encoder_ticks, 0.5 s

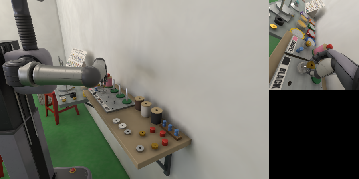R joints 86 7 88 102 -102 -52 12, 350 224 68, 0 0 -100, 8 100 0, 20, tips 12 22 104, 20 55 105, 5 54 105, -8 36 47. Torso joints 763. Base. Camera 491 -835 462, 7 92 -38, 100 -7 -1
3025,2133,3048,3212,886,1459,2188,20,12,22,104,20,55,105,5,54,105,-8,36,47,763,0,0,2048

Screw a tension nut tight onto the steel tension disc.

3016,2134,3027,3222,847,1477,2208,5,14,38,100,19,46,102,5,48,102,-8,36,47,763,0,0,2048
